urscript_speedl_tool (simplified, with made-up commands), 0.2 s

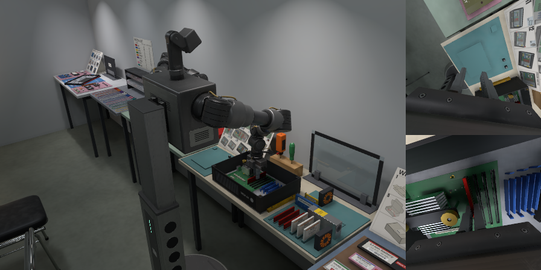R 230 1013 1609, 0 100 0, 55 0 -83, 5. L -64 822 1915, 0 100 0, 100 0 -8, 33. Base. Camera 1054, -3 42 91, 100 7 0

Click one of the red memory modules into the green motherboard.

right: speedl(in_tool([0.000, 0.000, 0.000, 0.00, 0.00, 0.00]), a=5)
right: rq_move(208)
left: speedl(in_tool([0.000, 0.000, 0.000, 0.00, 0.00, 0.00]), a=5)
left: rq_move(177)
set_base([0.000, 0.000, 0.00])
